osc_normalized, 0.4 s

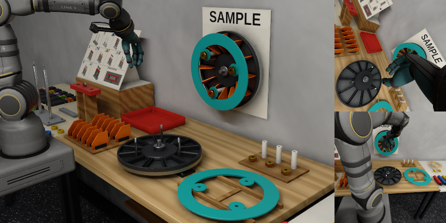R 400 -128 1168, 2 -6 -100, 91 40 0, 19, tips 13 23 105, 18 56 106, 3 55 105. Base. Camera -351 -1185 1430, 61 73 -31, 76 -65 -4

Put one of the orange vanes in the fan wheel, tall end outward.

[0.426, 0.437, 0.000, -0.036, -0.020, 0.253, 0.61, 0.000, -0.018, 0.001, 0.000, 0.006, 0.002, 0.000, 0.008, 0.000, 0.000, 0.000, 0.000]
